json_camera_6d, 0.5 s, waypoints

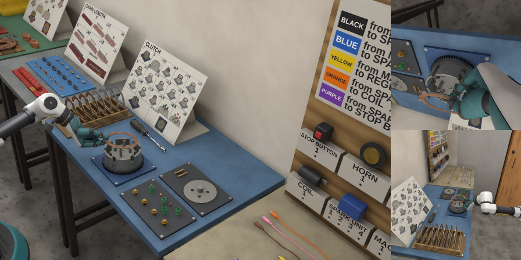R -314 32 1458, 99 11 12, -16 82 54, 0, tips 16 40 124, 17 53 125, 6 45 62, -10 43 56, -22 42 51. Base. Camera 1852, 7 -82 -57
{"arm": {"position": [-0.314, 0.032, 1.458], "rotation": [0.041, 0.556, -0.830, -0.156, 0.824, 0.545], "gripper": 0.000, "thumb": [0.016, 0.040, 0.124], "index": [0.017, 0.053, 0.125], "middle": [0.006, 0.045, 0.062], "ring": [-0.010, 0.043, 0.056], "little": [-0.022, 0.042, 0.051]}, "base": [0.000, 0.000, 0.000]}

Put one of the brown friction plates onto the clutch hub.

{"arm": {"position": [-0.314, 0.054, 1.476], "rotation": [-0.002, 0.636, -0.772, -0.199, 0.756, 0.624], "gripper": 0.000, "thumb": [0.018, 0.050, 0.121], "index": [0.018, 0.044, 0.121], "middle": [0.006, 0.045, 0.062], "ring": [-0.010, 0.044, 0.055], "little": [-0.021, 0.042, 0.051]}, "base": [0.000, 0.000, 0.000]}
